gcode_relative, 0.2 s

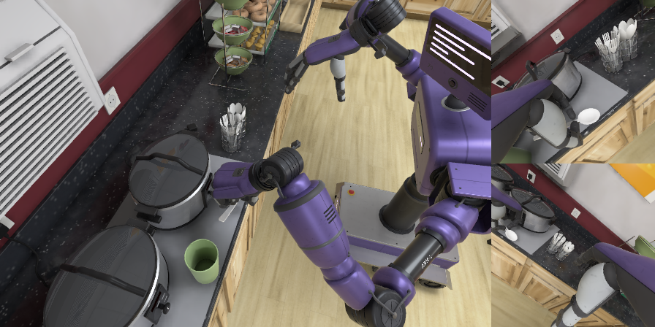R 653 112 245, 0 0 -100, 100 0 0, 168, tips 26 -19 216, 37 182 218, 7 183 219, -22 184 213, -49 181 180. L 832 530 47, -3 -4 -100, -99 12 2, 0, tips 30 -63 196, 31 -99 198, 11 -78 110, -17 -73 98, -38 -73 89. Camera 660 1050 925, 17 -60 -78, -96 -28 1

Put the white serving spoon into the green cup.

T2 G91 G1 X0.0 Y7.8 Z43.1 A-5.1 B-0.2 C0.9 S0.1
T2 M100 (thumb) -0.1 -1.4 -0.2
T2 M100 (index) 0.4 0.9 -0.5
T2 M100 (ring) -0.4 -1.2 -0.3
